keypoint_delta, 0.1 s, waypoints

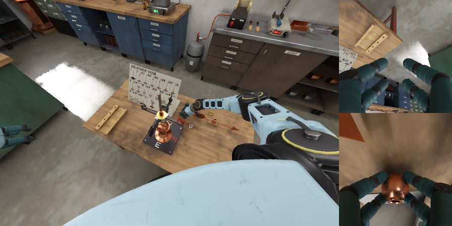R 110 750 482, -41 87 28, -56 0 -83, 21, tips 19 -18 130, 19 18 130, -19 19 130, -19 -19 131. L -525 383 146, -17 87 47, -94 0 -34, 21, tips 19 19 131, 19 -19 131, -19 -19 131, -19 19 131. Base. Camera 780, 0 84 54, 100 0 0

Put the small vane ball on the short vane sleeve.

R493417482491500487508500512t499510497i500483493m500483493r500517493 L500500500505500501496500498i500500500m500499500r500500500 B500500500
